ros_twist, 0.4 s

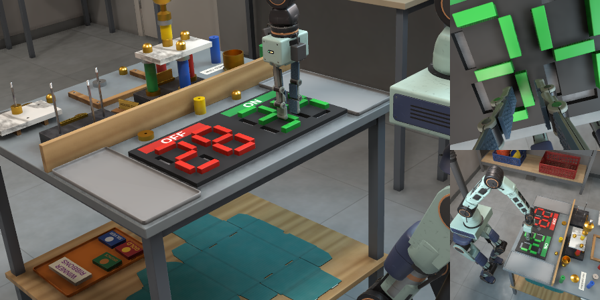R 437 95 52, 0 0 -100, -2 -100 0, 30. Base. Camera -705 1305 750, 68 -59 -43, -68 -72 -8

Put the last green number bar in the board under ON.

twist: {linear: {x: -0.068, y: 0.005, z: 0.152}, angular: {x: 0.00, y: 0.00, z: 0.00}}
gripper: {position: 0.030}
cmd_vel: {linear: {x: 0.000, y: 0.000}, angular: {z: 0.000}}
